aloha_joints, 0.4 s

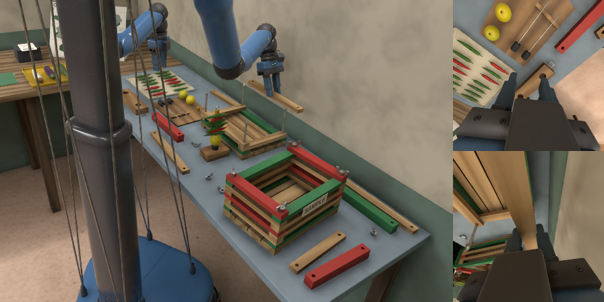R joints 0 22 79 -21 -111 -66, 526 -293 202, -19 -34 -92, 87 -49 0, 29. L joints 0 11 97 0 -108 -89, 500 216 203, 0 0 -100, -100 -1 0, 42. Torso joints 845. Base. Camera -847 -701 843, 77 33 -55, 43 -90 7
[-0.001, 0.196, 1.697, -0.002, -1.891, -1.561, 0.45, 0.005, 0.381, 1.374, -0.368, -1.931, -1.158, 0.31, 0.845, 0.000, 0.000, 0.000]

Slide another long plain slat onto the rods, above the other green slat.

[-0.002, 0.194, 1.700, -0.002, -1.893, -1.559, 0.45, -0.089, 0.490, 1.173, -0.332, -1.873, -1.031, 0.00, 0.845, 0.000, 0.000, 0.000]
